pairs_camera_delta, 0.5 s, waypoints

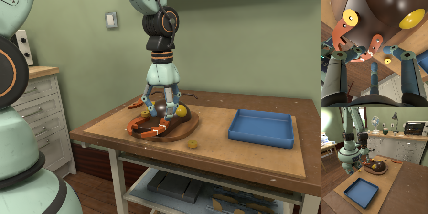R 13 17 665, 5 94 33, 96 4 -26, 48, tips 0 -32 147, 28 16 147, -27 16 146. Base. Camera 331, -5 -94 -33

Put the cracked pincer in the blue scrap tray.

position x=+3 y=+31 z=+10 rotation rx=+0.0 ry=-0.5 rz=-0.2 thumb thumb_x=+0 thumb_y=+0 thumb_z=+0 index index_x=+0 index_y=+0 index_z=+0 middle middle_x=+0 middle_y=+0 middle_z=+0
